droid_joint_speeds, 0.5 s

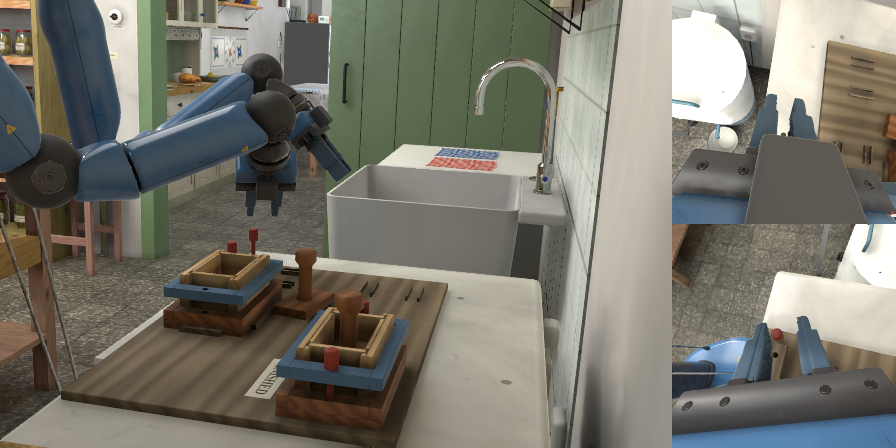R joints -40 26 83 40 -92 116, 409 251 120, -26 62 -74, 92 38 0, 30. L joints 30 2 126 21 -89 -23, 512 377 168, 68 -1 -73, 0 -100 2, 17. Torso joints 712. Base. Camera 825 -974 397, -22 95 -23, 97 24 4

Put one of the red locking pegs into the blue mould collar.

[-0.07, -0.05, 0.00, -0.02, 0.08, 0.02, 0.68, 0.02, 0.01, -0.01, 0.02, -0.01, -0.02, 0.82, 0.000, 0.000, 0.000, 0.000]
